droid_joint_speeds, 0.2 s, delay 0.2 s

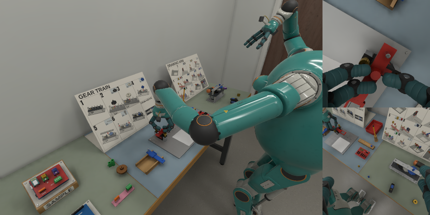R joints 65 91 13 136 -56 90 -48, 287 -199 405, 45 44 -78, 61 -79 -9, 126, tips 0 -75 146, 12 74 147, -12 74 147. L joints 49 71 -30 95 -103 96 55, 468 398 60, -1 0 -100, 90 44 -1, 11, tips 0 17 129, 12 -15 131, -12 -7 126. Torso joints 466. Base. Camera 31 897 589, 57 -64 -51, -76 -65 -2

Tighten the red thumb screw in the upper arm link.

[0.05, 0.03, 0.00, -0.01, 0.03, 0.00, 0.00, 0.00, 0.000, 0.000, 0.000, 0.000, 0.000, 0.000, 0.000, 0.000, 0.000, -0.05, -0.09, 0.19, -0.04, -0.08, 0.14, 1.32, 0.89, 0.000, 0.000, 0.000, 0.000, 0.000, 0.000, 0.000, -0.007, 0.004, -0.007, 0.000, 0.000, 0.00]
